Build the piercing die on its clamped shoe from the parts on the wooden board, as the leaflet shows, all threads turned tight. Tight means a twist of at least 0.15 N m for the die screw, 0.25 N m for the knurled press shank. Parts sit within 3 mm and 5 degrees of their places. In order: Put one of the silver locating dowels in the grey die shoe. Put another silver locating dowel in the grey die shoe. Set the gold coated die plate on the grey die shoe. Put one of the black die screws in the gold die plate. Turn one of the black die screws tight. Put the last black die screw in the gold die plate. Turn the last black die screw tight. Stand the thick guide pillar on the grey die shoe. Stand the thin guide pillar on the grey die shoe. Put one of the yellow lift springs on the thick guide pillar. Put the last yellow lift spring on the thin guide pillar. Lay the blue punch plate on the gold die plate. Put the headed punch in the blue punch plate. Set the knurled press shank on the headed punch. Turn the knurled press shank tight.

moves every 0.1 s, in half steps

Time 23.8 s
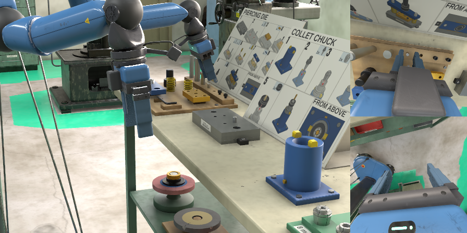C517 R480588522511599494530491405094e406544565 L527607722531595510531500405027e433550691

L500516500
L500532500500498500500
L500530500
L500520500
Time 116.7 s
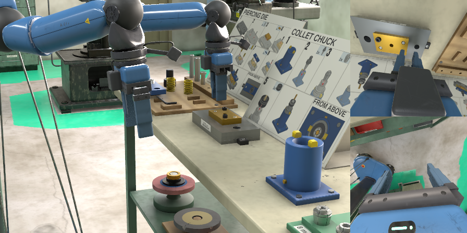C517 R480588522511599495530491405094e406544565 L528603642506600500460502592023e451543670

L469492530498398489500
L472496529496400488500
L472500529493400488500
L472500529490398489500
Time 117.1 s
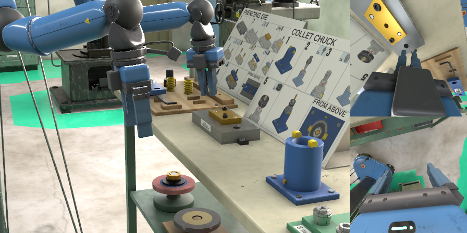C517 R480588522511599495530491405094e406544565 L521602649513599503408511538016e440548675

L472500529489400488500
L470502528488400485500
L470504528486400484500
L470502528484402485500
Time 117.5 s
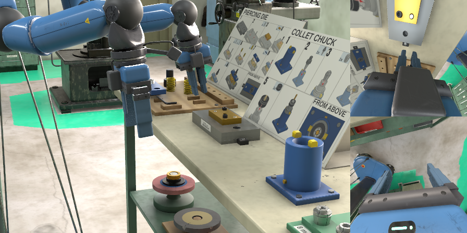C517 R480588522511599494530491405094e406544565 L515603655521598506410522463016e429551679

L470502528481402485500
L470504528479402484500
L472506529478402483500
L471506531478402483500
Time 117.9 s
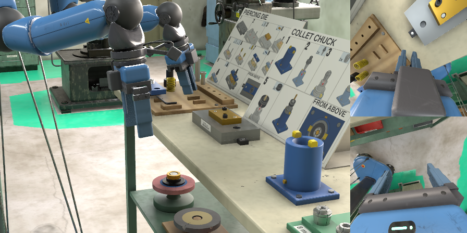C517 R480588522511599494530491405094e406544565 L508604662528596508463519409016e418552683

L469504530476402482500
L470504528473404480500
L470504528471406479500
L469504530470406480500
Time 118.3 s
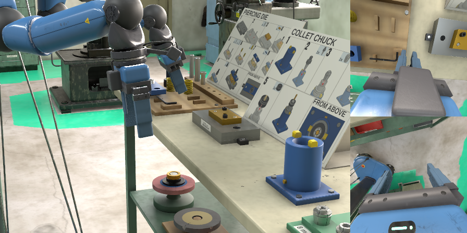C517 R480588522511599494530491405094e406544565 L502604668535593511536498407016e407552687

L470504528468406479500
L472506529466406478500
L472506529465406477500
L470506528461408475500
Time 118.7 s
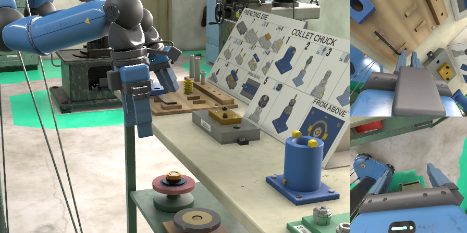C517 R480588522511599494530491405094e406544565 L495606675541590514584468457016e396551690

L470508528461412475500
L471510527464420479500
L476510523467430481500
L485512516478450486500
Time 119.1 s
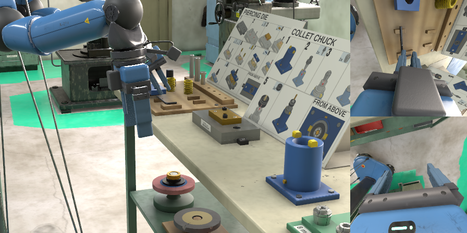C517 R480587522511599494530491405094e406544565 L490608680546587515585451518016e386548692

L491512511487470491500
L495506504493486496500
hold
L500500500
hold
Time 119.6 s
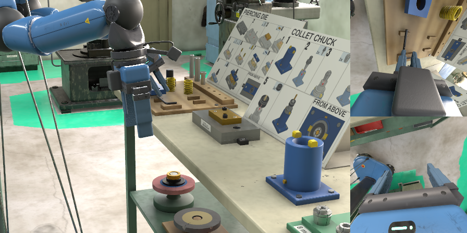C517 R480588522511599494530491405094e406544565 L489609681547587516582450528016e384548692

hold
L500518500
L500536500
L500534500
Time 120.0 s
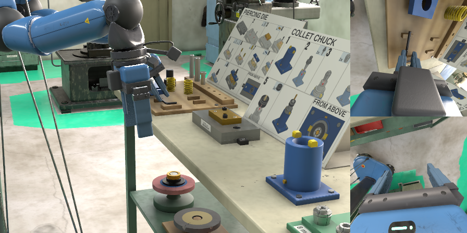C517 R480588522511599494530491405094e406544565 L489614681547587516582450528016e385548692

L500524500500498500500
L500512500
hold
hold
L498500499500500500484
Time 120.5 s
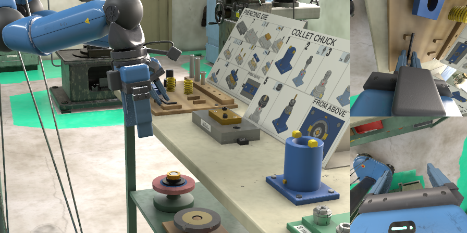C517 R480588522511599494530491405094e406544565 L489617681547587517582450529016e386548692

hold
L500500500
hold
hold
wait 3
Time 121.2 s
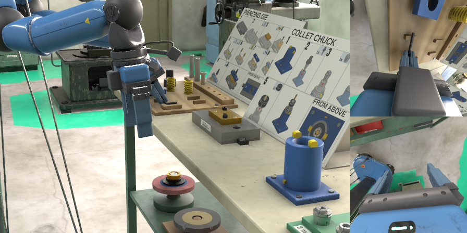C517 R480588522511599494530491405094e406544565 L489617681547587517582450529005e386548692

L501482498503504499500
L504466493507510500500
L516458475521534501500
L530456453535558501500
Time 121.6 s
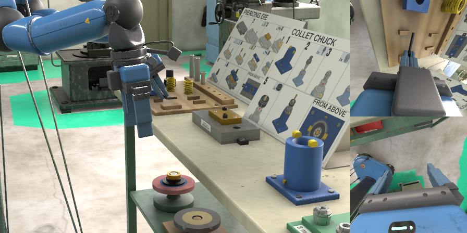C517 R480588522511599494530491405094e406544565 L490612680548586517583449521005e387548693

L538464441545572500500
L543474437551580502500
L541482436554580501500
L541484433555580500500
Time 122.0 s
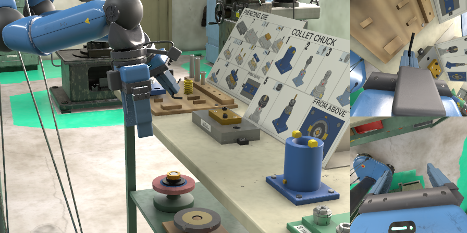C517 R480588522511599494530491405094e406544565 L498605667558580517577454455005e396550695

L541486433555580500500
L539488435558578499500
L539490435560576499500
L541490433562574497500
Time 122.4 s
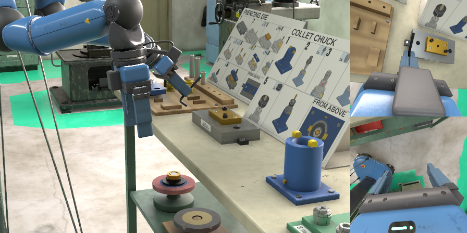C517 R480588522511599494530491405094e406544565 L508602650569571513526492404005e405552691

L541490433563574495500
L539490435563572495500
L541490433564570493500
L541490433566570490500
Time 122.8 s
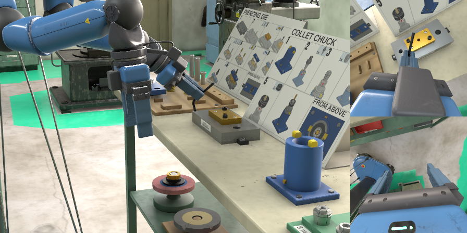C517 R480588522511599494530491405094e406544565 L517600635577564505474539412005e413553685

L538490434569568490500
L537490436568566487500
L536492437564560486500
L532494442559554486500
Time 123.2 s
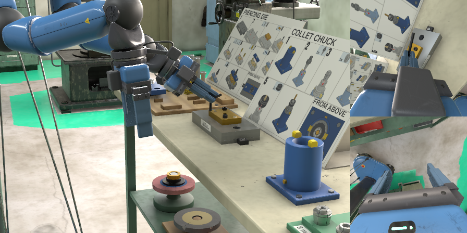C517 R480588522511599494530491405094e406544565 L526598621583555496447577463005e420552678

L526496452549544486500
L520498465538534489500
L512500477526524493500
L507502485515514495500
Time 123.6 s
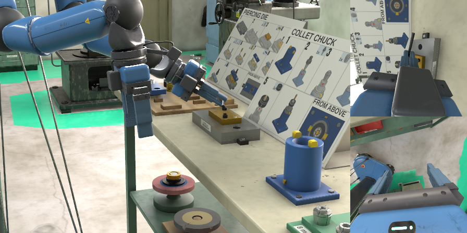C517 R480588522511599494530491405094e406544565 L530598612586550489450586503005e424551674

L502502494507506497500
L501500498
hold
hold
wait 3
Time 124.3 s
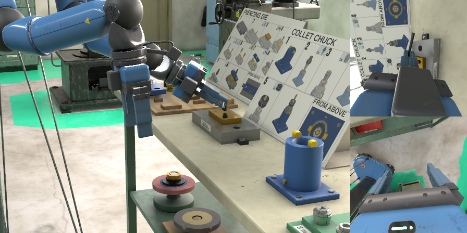C517 R480588522511599494530491405094e406544565 L531598611586550488451587507005e425551673

L496504502499500502500
L495510504
L498510503
L500508500
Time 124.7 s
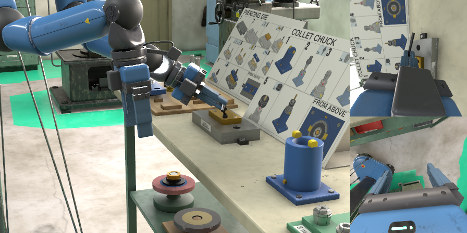C517 R480588522511599494530491405094e406544565 L530600612586550487450586507005e425551673

L504506498
L504506498500502500500
L501504498500506500500
L497502501500510500500
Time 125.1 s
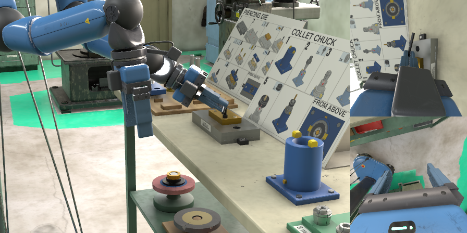C517 R480588522511599494530491405094e406544565 L531601611585550485451586509005e425551673

L494502501500512500500
L494504501500514500500
L494504501499516502500
L494502501499516502500
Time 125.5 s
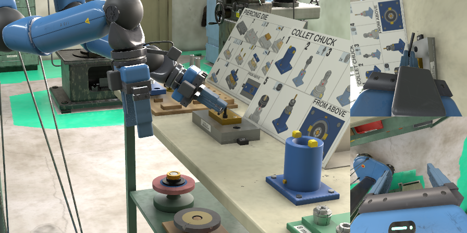C517 R480588522511599494530491405094e406544565 L530602611583550475451586514005e423552676

L494498501500510500500
hold
hold
L497500501500510500500
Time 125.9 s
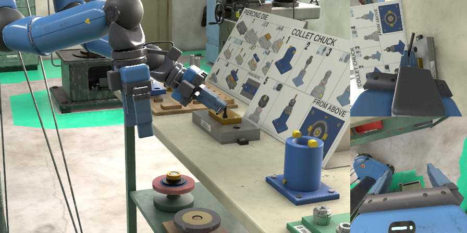C517 R480588522511599495530491405094e406544565 L529602611582550472452586516005e422552677

L493500503500520500500
L492500502500524500500
L492500502503524499500
L492500505503524499500
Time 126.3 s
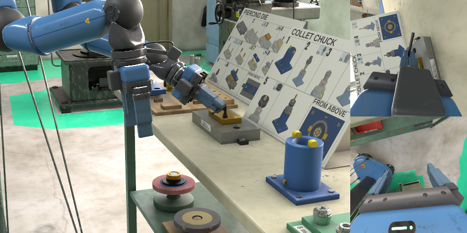C517 R480588522511599494530491405094e406544565 L528602612576550458455586523005e420552680

L492500505501522498500
L493498503501514498500
L496500502
L500500500504492500500
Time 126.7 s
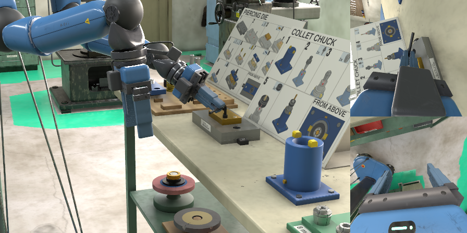C517 R480588522511599495530491405094e406544565 L528602612573550453457587525005e419552681

L503500499504480500500
L503498499501480498500
L502498501498488499500
hold
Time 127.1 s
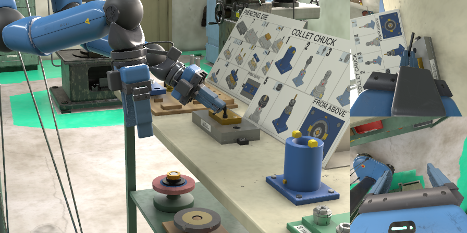C517 R480588522511599495530491405094e406544565 L528602611578550462454587521005e420552679

hold
hold
L501486503
L500472507502496501500
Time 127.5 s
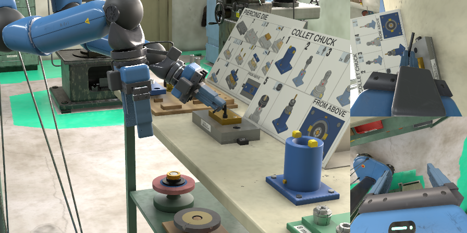C517 R480588522511599495530491405094e406544565 L529600612578550463454586520005e420552680

L505468529502488501500
L509474549500480500500
L509488556499474502500
L509500556499474502500
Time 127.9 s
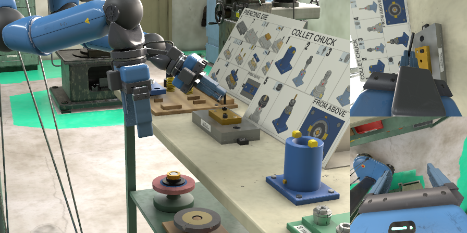C517 R480587522511599494530491405094e406544565 L530596622582551475450586513005e417552682

L508504546499480502500
L506506535499484502500
L504508524502488501500
L503508514502494501500
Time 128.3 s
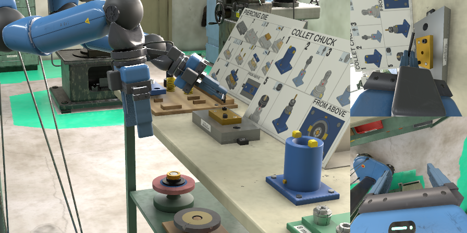C517 R480588522511599494530491405094e406544565 L532598629584552484448585508005e417552682

L501504506500498500500
hold
hold
hold
L500500500
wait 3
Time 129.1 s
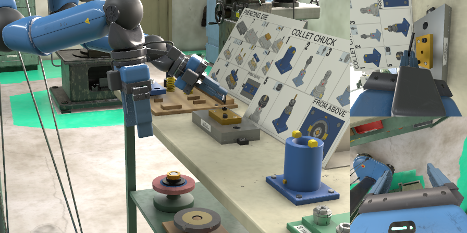C517 R480588522511599494530491405094e406544565 L532598629584552485448585507005e417552682

L496504502498502499500
L495510504496506500500
L496512502
L500508500
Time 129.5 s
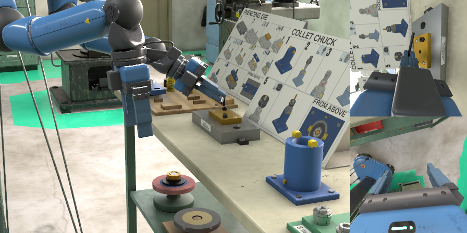C517 R480588522511599494530491405094e406544565 L531600630584552481449586507005e416552683

L502506497
L504506498
L501504498500506500500
L496504500500510500500
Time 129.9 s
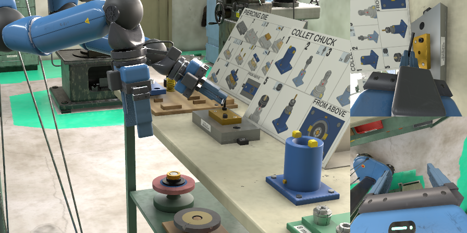C517 R480588522511599494530491405094e406544565 L532601629583552479449586509005e417552682

L494504501500514500500
L494504501499516502500
L493502500499516502500
L493500500500516500500
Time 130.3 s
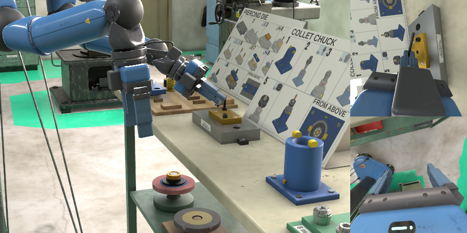C517 R480588522511599494530491405094e406544565 L531602630580552469450586514005e415553684

hold
hold
hold
L496500500500512500500
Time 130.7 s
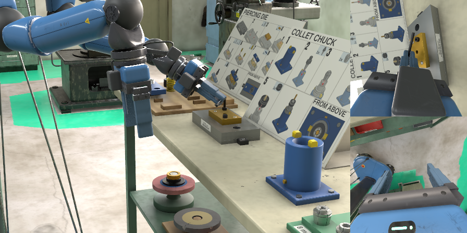C517 R480588522511599494530491405094e406544565 L530602630579552467451586516005e414553684

L493500500500522500500
L492500502500524500500
L492500502502524501500
L492500502502524501500
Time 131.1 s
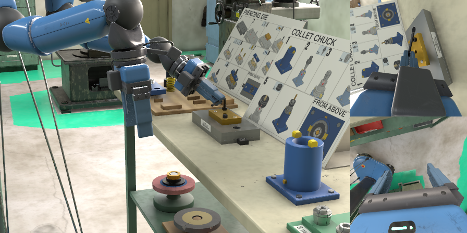C517 R480588522511599494530491405094e406544565 L529602630572551454454586523005e414553684

L493500503502522501500
L494500501503516499500
L497500501503506499500
L501500498503488499500
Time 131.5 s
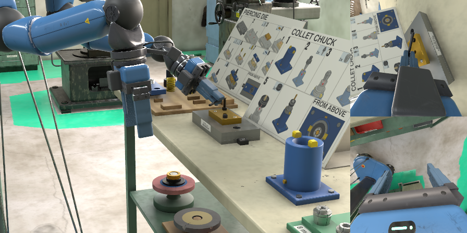C517 R480588522511599494530491405094e406544565 L529602630569552450455585526005e414553684

L504500498503476499500
L504498498500482500500
hold
L499498502498498499500
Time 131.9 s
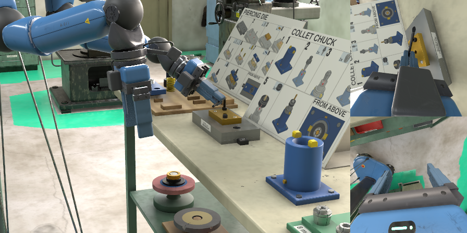C517 R480588522511599494530491405094e406544565 L529602630574552457453585522005e414553684

L499498502
hold
L499496502
L498484503498496503500
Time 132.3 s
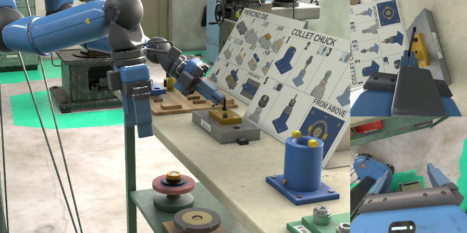C517 R480588522511599494530491405094e406544565 L529601630575551458453586521005e413553684

L495470508492492509500
L480470523472474525500
L469478537451454542500
L462490544444442550500
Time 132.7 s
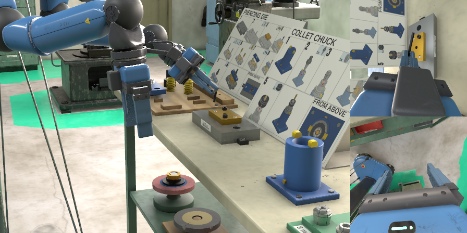C517 R480588522511599494530491405094e406544565 L524596636571559462433573485005e409552686

L464500545443434551500
L464508545444430547500
L464512545446428544500
L464512545448424540500
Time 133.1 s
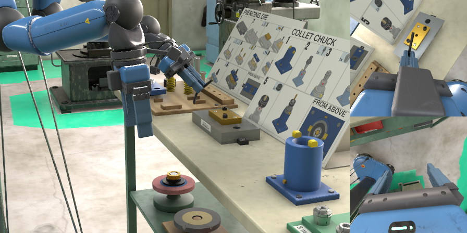C517 R480588522511599495530491405094e406544565 L516598646566569472439529427005e402552688

L462512547449420539500
L462514547451418535500
L464516545454418530500
L464516545455414526500
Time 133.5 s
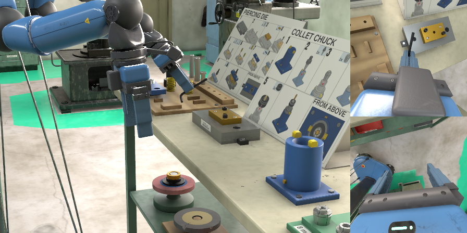C517 R480588522511599494530491405094e406544565 L508601657561578485493486401005e397551690

L464516545457412522500
L465516547460410517500
L465516547461408513500
L465516544462408507500
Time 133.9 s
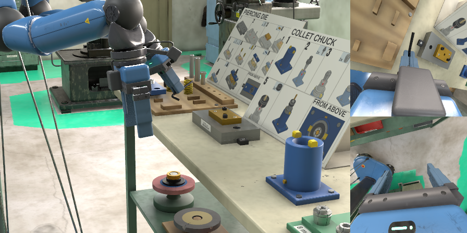C517 R480588522511599494530491405094e406544565 L501604666556583499552464422005e392550691

L464518545465406503500
L465520547465406499500
L466524545467406496500
L467528540471414493500
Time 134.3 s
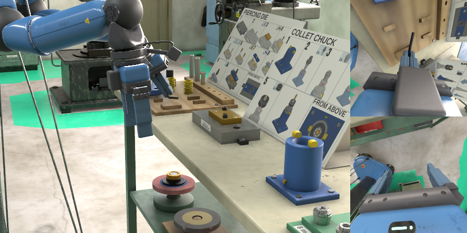C517 R480588522511599494530491405094e406544565 L493610677550585517586450494005e389549693

L473528535477426492500
L480528523485448493500
L490526512493472496500
L495518504497488498500
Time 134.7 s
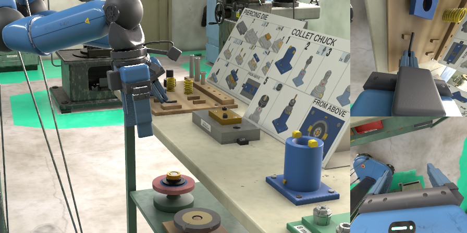C517 R480588522511599494530491405094e406544565 L489616682547585525580447528005e388549694

L499508502
hold
hold
L500502500500500500511
hold
